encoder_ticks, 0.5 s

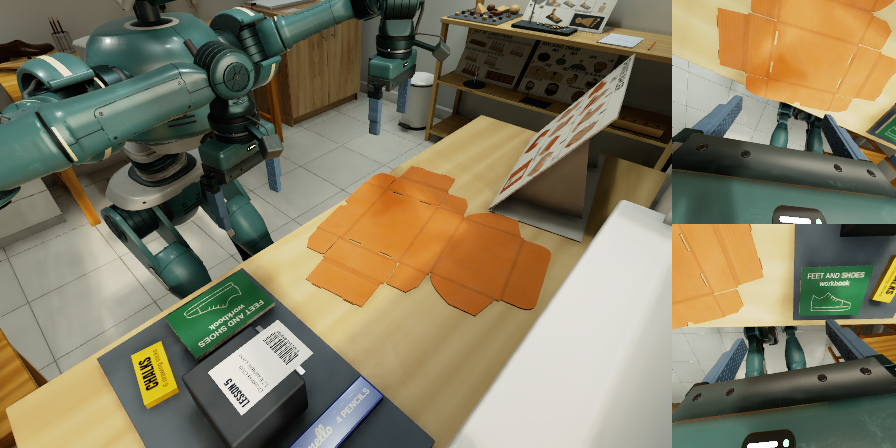R joints 105 43 -87 115 -74 97 -108, 388 -151 974, 0 0 -100, 0 -100 0, 110. L joints 115 40 -98 94 110 -97 54, 468 180 1011, 0 0 -100, 0 -100 0, 110. Torso joints 299. Base. Camera 778 -484 1339, -43 64 -64, 84 55 -1
3248,2543,1054,3351,1204,3155,823,110,3352,2498,939,3119,3294,946,2668,110,299,0,0,2048

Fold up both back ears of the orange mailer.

3248,2547,1054,3354,1204,3154,822,110,3353,2496,939,3119,3294,945,2671,110,299,40,54,2108
